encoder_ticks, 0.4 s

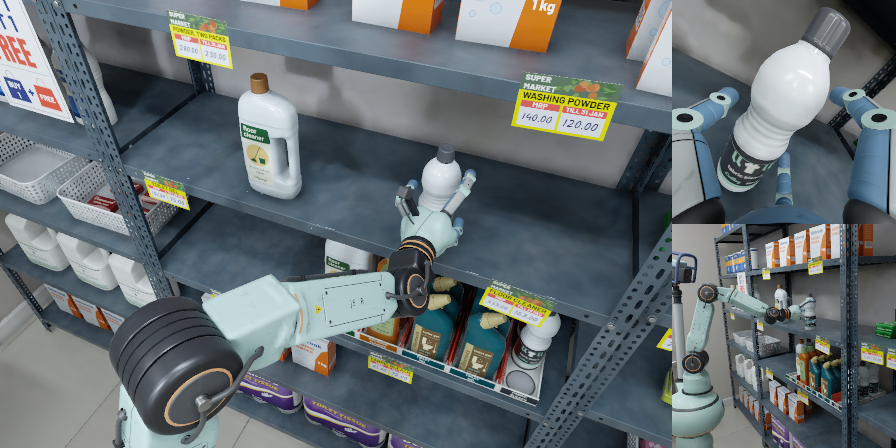R joints 26 8 108 -41 -39 127, 631 -194 498, 100 -4 0, -4 -100 0, 112, tips 0 -64 146, 55 32 147, -55 32 147. Torso joints 313. Base. Camera -69 -286 1071, 66 30 -69, 41 -91 0
2349,2134,3281,1580,1608,3488,112,0,-64,146,55,32,147,-55,32,147,313,0,0,2048

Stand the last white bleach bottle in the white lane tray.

2347,2139,3275,1583,1610,3486,109,0,-57,146,51,30,147,-52,29,147,313,0,0,2048
